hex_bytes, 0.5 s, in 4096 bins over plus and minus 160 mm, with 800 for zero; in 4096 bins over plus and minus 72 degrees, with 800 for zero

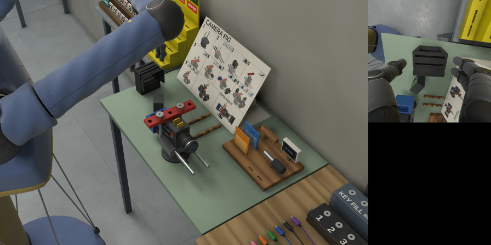R -166 1194 1579, 0 100 0, 80 0 59, 111, tips 0 -68 177, 15 66 178, -15 66 178. Base. Camera 1342, -1 70 71, 100 1 0

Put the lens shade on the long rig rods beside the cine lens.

80281CA417F880C80043E800800800800800800800800800800800800
